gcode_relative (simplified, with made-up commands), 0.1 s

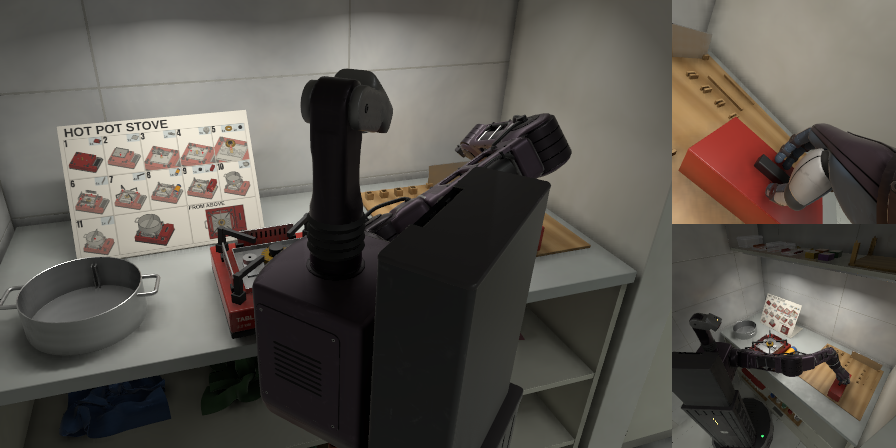R 35 -714 84, -3 -5 -100, -58 -81 6, 25, tips 12 20 104, 20 58 105, 5 58 105, -8 34 55, -18 33 50. Base. Camera -246 460 643, 47 -74 -47, -84 -54 1

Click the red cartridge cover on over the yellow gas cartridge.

G91 G1 X0.0 Y0.1 Z-0.4 A0.0 B0.0 C0.0 S25.3
